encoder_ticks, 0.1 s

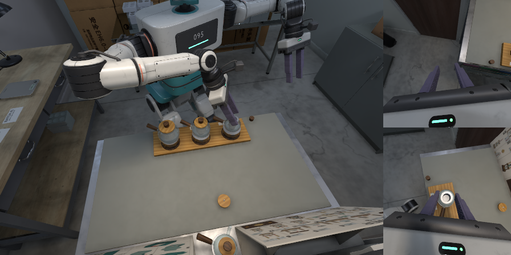R joints 115 39 -106 127 -96 59 50, 424 -48 130, 35 31 -88, 66 -75 0, 50. L joints 86 79 -70 131 -100 82 44, 440 302 148, 47 -7 -88, -15 -99 0, 49. Torso joints 230. Base. Camera 692 -431 648, -51 34 -79, 61 79 -4
3358,2488,840,3492,956,2719,2622,50,3021,2947,1250,3539,914,2977,2544,49,230,0,0,2048

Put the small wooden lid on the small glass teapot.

3372,2496,854,3480,988,2734,2601,50,3021,2947,1250,3539,914,2977,2544,49,230,0,0,2048
